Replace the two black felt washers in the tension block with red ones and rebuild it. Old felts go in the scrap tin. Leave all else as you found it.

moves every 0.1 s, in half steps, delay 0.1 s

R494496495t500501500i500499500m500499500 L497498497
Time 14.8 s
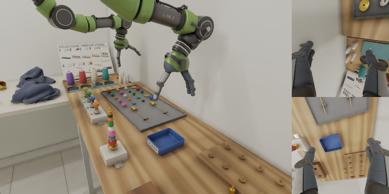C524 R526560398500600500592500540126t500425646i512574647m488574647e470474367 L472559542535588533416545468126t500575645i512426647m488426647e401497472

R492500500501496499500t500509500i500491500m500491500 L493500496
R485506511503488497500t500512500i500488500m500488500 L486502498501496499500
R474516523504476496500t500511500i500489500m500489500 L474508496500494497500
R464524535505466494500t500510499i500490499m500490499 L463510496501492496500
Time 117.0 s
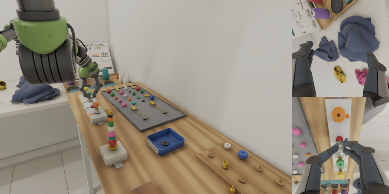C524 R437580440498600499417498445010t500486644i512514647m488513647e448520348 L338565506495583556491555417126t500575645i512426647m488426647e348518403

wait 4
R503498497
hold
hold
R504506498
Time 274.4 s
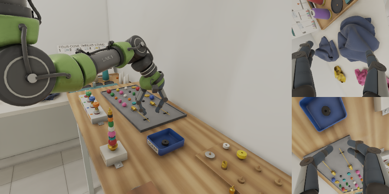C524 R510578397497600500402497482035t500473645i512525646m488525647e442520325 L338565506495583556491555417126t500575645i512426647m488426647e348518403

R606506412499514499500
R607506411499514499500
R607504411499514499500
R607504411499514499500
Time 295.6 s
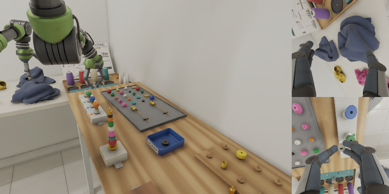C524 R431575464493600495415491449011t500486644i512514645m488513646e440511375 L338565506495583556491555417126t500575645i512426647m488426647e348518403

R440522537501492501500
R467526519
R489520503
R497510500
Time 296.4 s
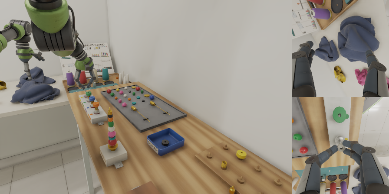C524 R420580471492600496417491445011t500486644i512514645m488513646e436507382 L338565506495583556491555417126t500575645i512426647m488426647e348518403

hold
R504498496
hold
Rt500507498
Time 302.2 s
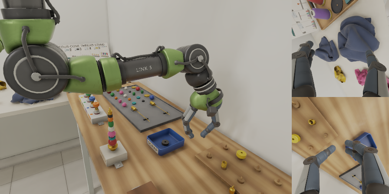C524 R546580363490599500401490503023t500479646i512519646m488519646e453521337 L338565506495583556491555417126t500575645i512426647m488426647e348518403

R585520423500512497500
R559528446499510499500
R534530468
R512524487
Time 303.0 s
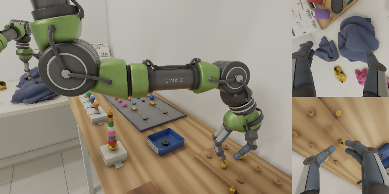C524 R560586350491600501401491511023t500479646i512519646m488519646e463520338 L338565506495583556491555417126t500575645i512426647m488426647e348518403

hold
hold
R497498500
hold
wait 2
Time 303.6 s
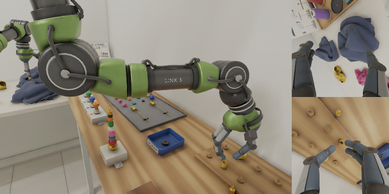C524 R560586350491600501401491511023t500479646i512519646m488519646e463520338 L338565506495583556491555417126t500575645i512426647m488426647e348518403

R497510500
R496520499t500504498i500498499m500497499
R496534499t500502500i500498500m500498500
R496538499t500504499i500497499m500497499
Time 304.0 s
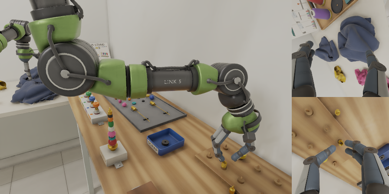C524 R560589351491600501401491511019t500482645i512518646m488518646e463520338 L338565506495583556491555417126t500575645i512426647m488426647e348518403

R496534499t500507498i500494499m500495499
R497524500t500499500i500501500m500501500
R499512499t500497501i500501501m500501501
hold
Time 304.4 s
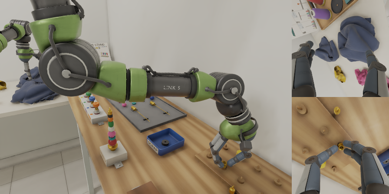C524 R559594351491600501401491511016t500483644i512516646m488516646e464520338 L338565506495583556491555417126t500575645i512426647m488426647e348518403

Rm500501501
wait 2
Rt500504500i500495500m500495500
Rm500494500
Rt500504500i500495500m500494500
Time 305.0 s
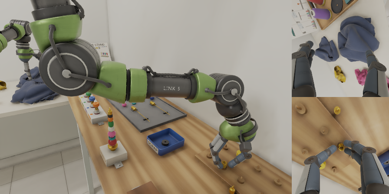C524 R560594351491600501401491511013t500484645i512514647m488514647e464520338 L338565506495583556491555417126t500575645i512426647m488426647e348518403

Rt500504500i500495500m500494500
Rt500504500i500495500m500494500
Rt500504500i500495500m500494500
Rt500499500i500494500m500497499
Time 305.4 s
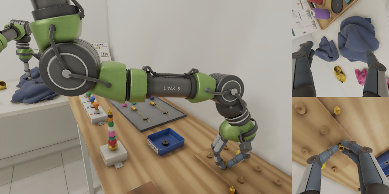C524 R559594351491600501401491511005t500487646i512510647m488509647e464520338 L338565506495583556491555417126t500575645i512426647m488426647e348518403

Rt500502499i500498499
Rt500507497i500496497m500495497
Rt500511496i500495497m500494497
R499496499t500509497m500495498
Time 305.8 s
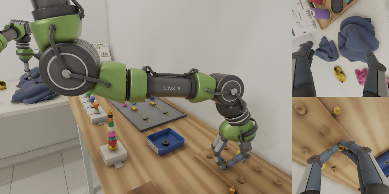C524 R559594351491600501401491511002t500489645i512509646m488506646e464520338 L338565506495583556491555417126t500575645i512426647m488426647e348518403

R499488499t500507497
R499476499t500504498m500497499
R499462499
R490452505
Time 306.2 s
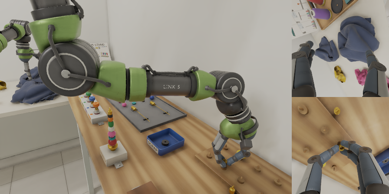C524 R559591351491600501401491511002t500489645i512509647m488506646e463520338 L338565506495583556491555417126t500575645i512426647m488426647e348518403

R475448518500496500500m500498499
R453456541501492501500
R427470563501488501500
R408482579501488501500
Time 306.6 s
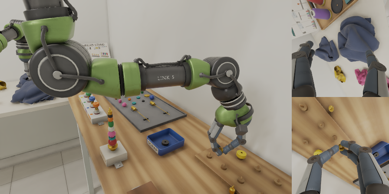C524 R553583357491600501401491507002t500489644i512509647m488506646e457520337 L338565506495583556491555417126t500575645i512426647m488426647e348518403

R397490585500486500500t500506498i500492497m500497499
R394492588500486500500t500507497i500492496m500496498
R394492588500484500500t500508497i500491496
R396492589501484501500
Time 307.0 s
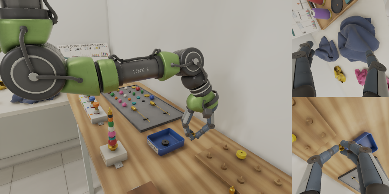C524 R535581372491600499400491499001t500489644i512509646m488506646e445520333 L338565506495583556491555417126t500575645i512426647m488426647e348518403

R397492588501484501500m500496499
R397492588501486501500
R397490588501486501500
R396492589501486501500
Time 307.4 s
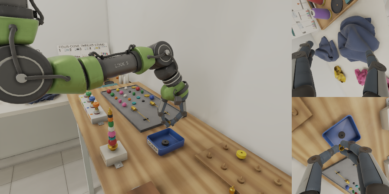C524 R517580387492600498401491490000t500490644i512509646m488505646e442520327 L338565506495583556491555417126t500575645i512426647m488426647e348518403

R397492590501486501500
R396492589501484501500
R396492589503484503500
R396490589503484503500
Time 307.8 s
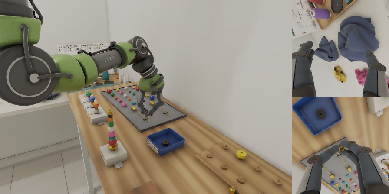C524 R499579403492600498402492480000t500490644i512509646m488505646e445520325 L338565506495583556491555417126t500575645i512426647m488426647e348518403

R397492590501486501500
R397490590501486501500
R397492590500486503500
R396490589500484503500
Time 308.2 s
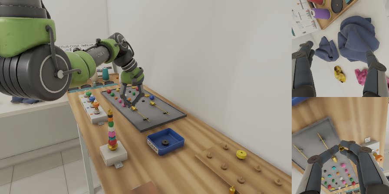C524 R481577419492600497404492472000t500490644i512509646m488505646e450520331 L338565506495583556491555417126t500575645i512426647m488426647e348518403

R394490591500484503500
R396490589501484501500
R396492589501486501500
R397492588501486501500
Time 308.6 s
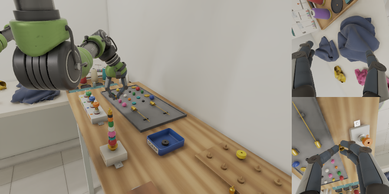C524 R462576435492600496408492463000t500490644i512509646m488505646e451520344 L338565506495583556491555417126t500575645i512426647m488426647e348518403

R397492588501486501500
R397492588501484501500
R397492588501484501500
R397494588500486503500m500498499
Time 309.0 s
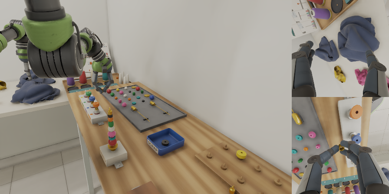C524 R444575450493600496411492455000t500490644i512509646m488505646e447518359 L338565506495583556491555417126t500575645i512426647m488426647e348518403

R397494588500486503500
R403498585501486501500
R408506579501486501500
R428518559500490500500
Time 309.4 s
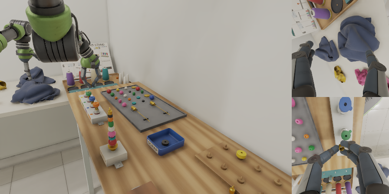C524 R427575466493600495415491447000t500490644i512509646m488506646e440511376 L338565506495583556491555417126t500575645i512426647m488426647e348518403

R454526536501494501500
R481526515
R495516503501498501500
Rt500504498i500493497m500499500
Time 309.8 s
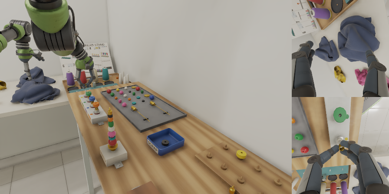C524 R420580471492600495417491445000t500490644i512509646m488506646e436507383 L338565506495583556491555417126t500575645i512426647m488426647e348518403

hold
hold
hold
hold
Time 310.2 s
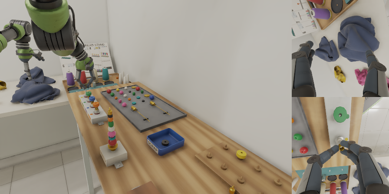C524 R420580471492600495417491445001t500489644i512509646m488506646e436507383 L338565506495583556491555417126t500575645i512426647m488426647e348518403

hold
R504498496
hold
hold
hold
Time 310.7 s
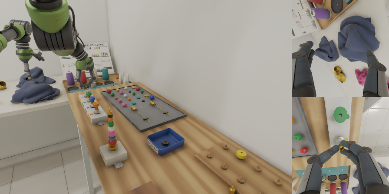C524 R421580471492600495417491445001t500489644i512509646m488506646e436507382 L338565506495583556491555417126t500575645i512426647m488426647e348518403

hold
R500504497
R499512499
R499520499
R501524499
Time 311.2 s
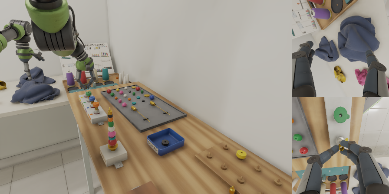C524 R420581471492600495417491445001t500489644i512509646m488506646e436507383 L338565506495583556491555417126t500575645i512426647m488426647e348518403

R501526499
R501526499
R501518496
R501510496
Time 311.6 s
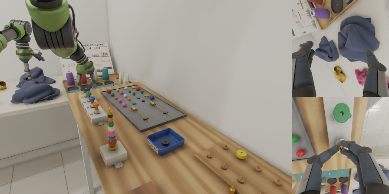C524 R420586471492600495417491445001t500489644i512509646m488506646e436506384 L338565506495583556491555417126t500575645i512426647m488426647e348518403

hold
hold
hold
Rt500504499i500495498m500499500
R501500499t500501500i500498499
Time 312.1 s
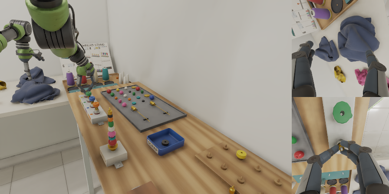C524 R420587471492600495417491445001t500489644i512509646m488506646e436506384 L338565506495583556491555417126t500575645i512426647m488426647e348518403

Rt500499500i500501500m500501500
R501496499t500498500i500502500m500503500
R501490496t500497500i500503500m500504500
R501480496t500496500i500504500m500505500
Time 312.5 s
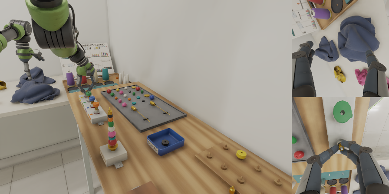C524 R420587471492600495417491445005t500487645i512511647m488507646e436506384 L338565506495583556491555417126t500575645i512426647m488426647e348518403

R500464497t500487500i500514500m500518500
R503450497t500488500i500518499m500523499
R516444488500502500500i500514500m500517500
R534446474500504500500i500505500m500506500
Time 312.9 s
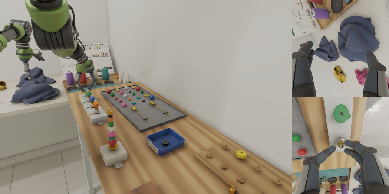C524 R421580471492600495417491445032t500476645i512524646m488524646e437507382 L338565506495583556491555417126t500575645i512426647m488426647e348518403

R564462453501508499500t500498501
R587478436501512499500m500498500
R604492424501514499500i500499500
R609498420501514499500
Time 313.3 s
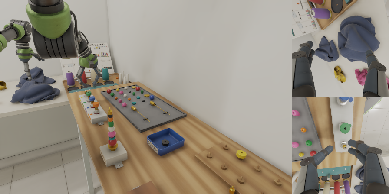C524 R432574463493600496414492449037t500473646i512527646m488527646e443514370 L338565506495583556491555417126t500575645i512426647m488426647e348518403

R610500419500514497500
R610502419500514497500
R610502419500514497500
R609504420500514497500
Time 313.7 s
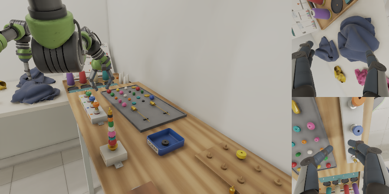C524 R451574450493600497410493457037t500473646i512526646m488527646e449519356 L338565506495583556491555417126t500575645i512426647m488426647e348518403

R610504419500514497500
R610504419500514497500
R610504419500514497500
R609504420500514497500
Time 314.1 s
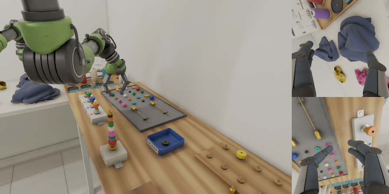C524 R470575436494600498407493464037t500473646i512526646m488527646e452520343 L338565506495583556491555417126t500575645i512426647m488426647e348518403

R608504419500514497500
R608506419500514497500
R608506419500514497500
R609504420500514497500
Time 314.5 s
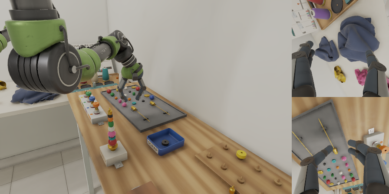C524 R489576422494600499404494472037t500473646i512526646m488527646e451521335 L338565506495583556491555417126t500575645i512426647m488426647e348518403

R609504420500514497500
R609504420501514496500
R609504420501514496500
R609504420500514497500
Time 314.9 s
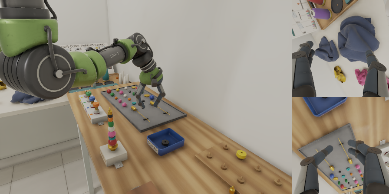C524 R509577409495600500402495481037t500473646i512526646m488527646e449521332 L338565506495583556491555417126t500575645i512426647m488426647e348518403

R609504420500514497500
R609504420500514497500
R609504420500514497500
R609504420498514496500
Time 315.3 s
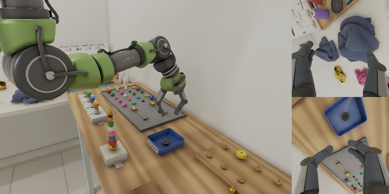C524 R528578395496600500401496489037t500473646i512526646m488527646e450521335 L338565506495583556491555417126t500575645i512426647m488426647e348518403

R609504420498514496500
R609504420498514496500
R609504420500514497500
R609504420500514497500
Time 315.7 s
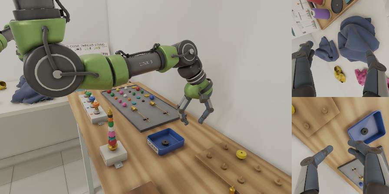C524 R547579382497600500400497497037t500473646i512526646m488527646e457520339 L338565506495583556491555417126t500575645i512426647m488426647e348518403

R609504420500514497500
R606504421498514496500
R599512425498514496500
R589520434500512497500
